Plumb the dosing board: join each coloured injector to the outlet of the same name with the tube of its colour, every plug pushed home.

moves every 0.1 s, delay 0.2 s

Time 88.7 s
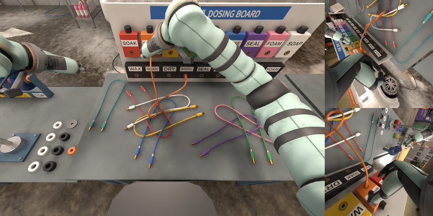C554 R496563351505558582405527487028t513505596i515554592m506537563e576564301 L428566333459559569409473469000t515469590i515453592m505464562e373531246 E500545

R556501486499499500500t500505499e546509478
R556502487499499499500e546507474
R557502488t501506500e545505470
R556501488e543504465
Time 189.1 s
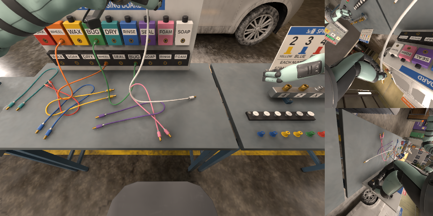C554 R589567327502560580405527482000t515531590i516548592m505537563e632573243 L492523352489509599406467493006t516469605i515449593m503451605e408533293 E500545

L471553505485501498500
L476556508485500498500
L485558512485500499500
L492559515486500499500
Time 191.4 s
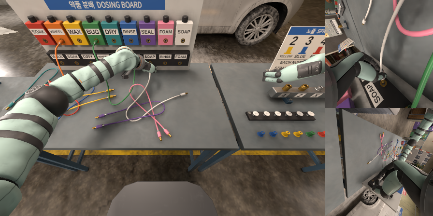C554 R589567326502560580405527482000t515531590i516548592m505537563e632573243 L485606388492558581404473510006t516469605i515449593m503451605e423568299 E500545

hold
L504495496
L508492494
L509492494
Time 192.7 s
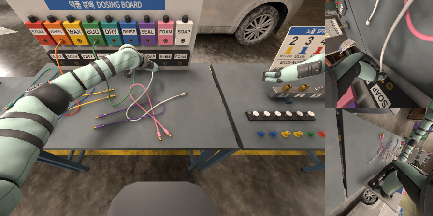C554 R589566326502560580405527482000t515531590i516548592m505537563e632573243 L489604387492558581404473510006t516469605i515449593m503451605e424567299 E500545

L494503503502500499500
L494503503
L496501503501500500500
L498499503
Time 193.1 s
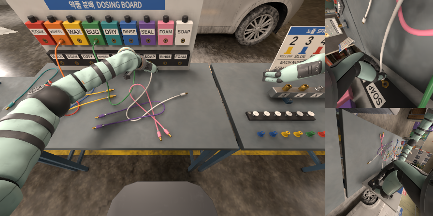C554 R589567326502560580405527482000t515531590i516548592m505537563e632573243 L487606389492556582404473509006t516469605i515449593m503451605e424569299 E500545

L499498503
L499499503
L499499503
L499498502
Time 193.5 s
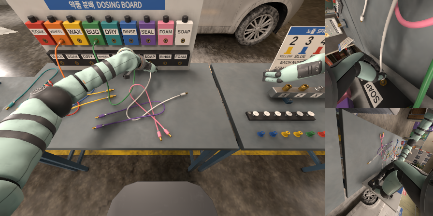C554 R589566326502560580405527482000t515531590i516548592m505537563e632573243 L486607391492555583404473508006t516469605i515449593m503451605e425569299 E500545

L499498501
hold
hold
L498499501
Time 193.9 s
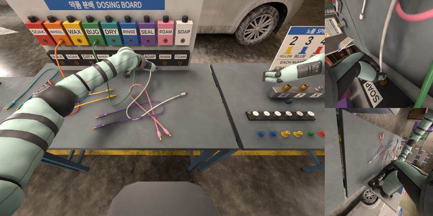C554 R589567326502560580405527482000t515531590i516548592m505537563e632573243 L486607392492555583404473509006t516469605i515449593m503451605e427569300 E500545

L497500504
L497500505
L496500506t497485495m501499500
L496500508t495485495m502499501
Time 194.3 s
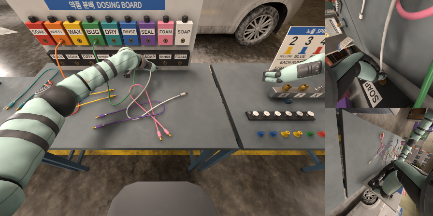C554 R589566327502560580405527482000t515531590i516548592m505537563e632573244 L486607393492555583404473509006t516469605i515449593m503451605e428569300 E500545

L495500509t493486494
L495501510t491485494
L496501510t491485494m501504499
Lm500508497
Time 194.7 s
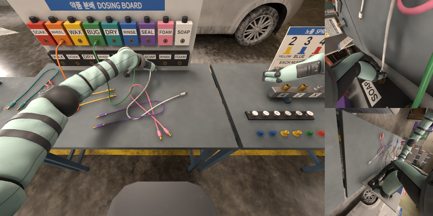C554 R589566327502560580405527482000t515531590i516548592m505537563e632573245 L485607395492555583404473509007t517468605i515447592m504449606e430570301 E500545

hold
Lt509496499
Lt514497500
L499500500t515497499m500505498
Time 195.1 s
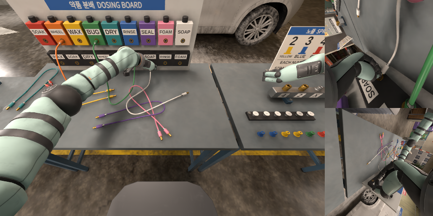C554 R589566327502560580405527482000t515531590i516548592m505537563e632573244 L485608397492555583404473508000t507458601i516451592m504449606e432569301 E500545

Lt512496498
Lm500505498
Lt496495498
Lt492495498
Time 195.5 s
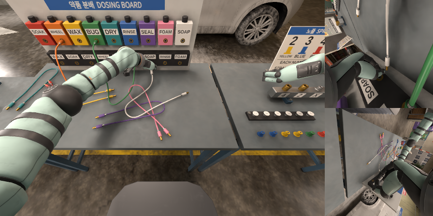C554 R589567327502560580405527482000t515531590i516548592m505537563e632573243 L484608397492555583404473508000t519459602i516452592m504453605e432569301 E500545

Lt492495498
Lt494495498
L499498498t495506501m500506494
L499488493500499500500t496534502m501511471
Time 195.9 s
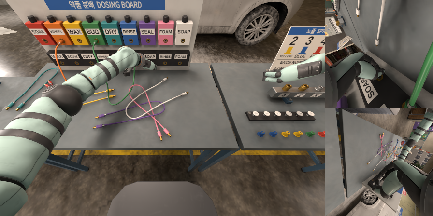C554 R589566326502560580406527482000t515531590i516548592m505537563e632573243 L485608397492555583404473508000t518457602i515451592m504456604e432569300 E500545

L499477486500498500500t497541498m502506460
L499470471500496500500t499532495m501500469
L498469457499494500500t500515494
L490472451498493500500t500502493e460482489
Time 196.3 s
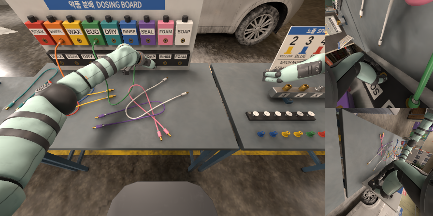C554 R589567326502560580405527482000t515531590i516548592m505537563e632573243 L485605395491555583404473507003t513475604i516452592m505466584e427567300 E500545

L479475452499492500500t500497493
L469477457499492500500t500495493
L462478461498492499500t500495495
L457478464498492499500t500496497
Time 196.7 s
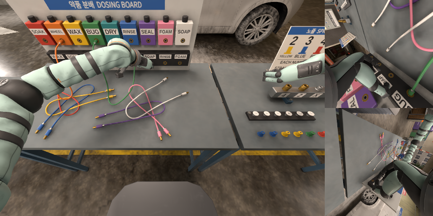C554 R589566326502560580405527482000t515531590i516548592m505537563e632573243 L481592378483556581404473499025t513495597i516452592m505464562e409560295 E500545

L455478466498492500500t500495499
L455479466498492500500t500495500
L455479466498492500500t501495500
L456479466498492500500t501496500
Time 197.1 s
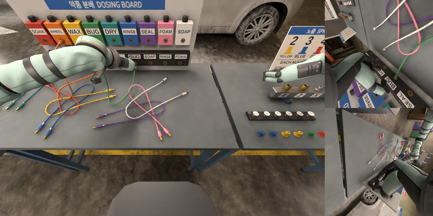C554 R589566326502560580405527482000t515531590i516548592m505537563e632573243 L462582359473557577405473486018t513489591i516452592m505464562e392552283 E500545

L456479467499492500500t501495500
L458480469499493500500t500494500
L461481471498493500500t500494500
L468484476t501494500
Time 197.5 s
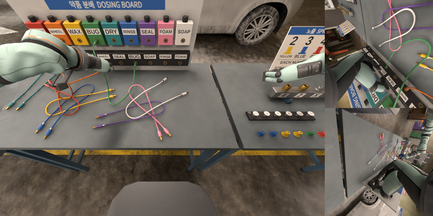C554 R589566327502560580405527482000t515531590i516548592m505537563e632573243 L443573345464558573407474475012t514483591i516452592m505464562e378542266 E500545

L476488482499498500500t501494500
L486492490t500495500
L494496496t500495499
Lt500496499
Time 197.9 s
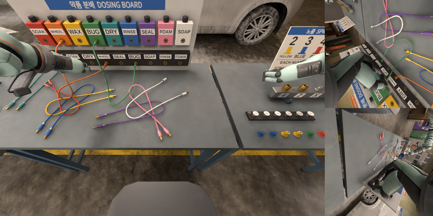C554 R589566327502560580406527482000t515531590i516548592m505537563e632573244 L430568335460559570408473470006t515476591i516452592m505464562e373532249 E500545

Lt500499499i500502499
Li500500499
Lt500498499i500503499 B506504500
Lt501492496i502507496m500500498 B517512500
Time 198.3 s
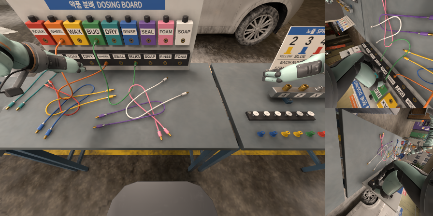C554 R589566327502560580406527482000t515531590i516548592m505537563e632573244 L427566334459560569409473469000t515471590i516453592m505464562e372531246 E500545

Lt501487493i502511493m500500497 B528520500
Lt500500502i499497502m500500501 B532523500
Li498495503 B526519500
B513510500
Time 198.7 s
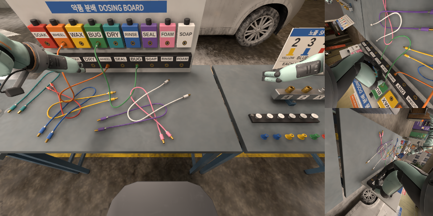C553 R589566328501560580405527482000t515531590i516548592m505537563e631573247 L427566335459559570409473469000t515466588i517458589m505464560e370532249 E500545

hold
Lt500501500
hold
hold
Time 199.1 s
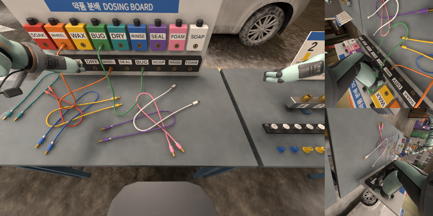C554 R590566325502560580406528482000t515531590i516548592m505537563e635573240 L428567332460560569408474470000t515468591i515453592m505464563e374531243 E500545

hold
hold
hold
hold
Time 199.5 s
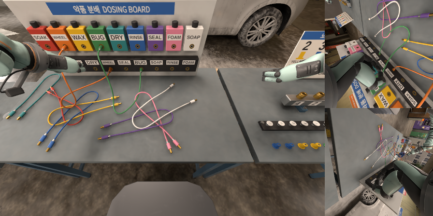C554 R589567327502560580405527482000t515531590i516548592m505537563e632573244 L427567334459560569409473469000t515469591i515453592m505464563e372532247 E500545

L502497496
Rt500494506m499494502
Rt499485511m499497506 L499500501
Rm499503511
